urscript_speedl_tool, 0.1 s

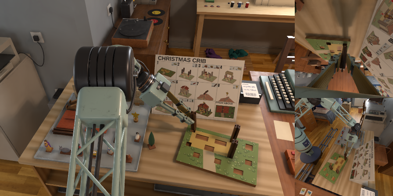R 172 786 735, 75 63 -22, 36 -9 93, 21. Base. Camera 888, -1 67 74, 100 2 0

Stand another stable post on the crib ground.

speedl(in_tool([0.001, 0.001, 0.005, 0.00, 0.00, 0.00]), a=5)
rq_move(254)
set_base([0.000, 0.000, 0.00])
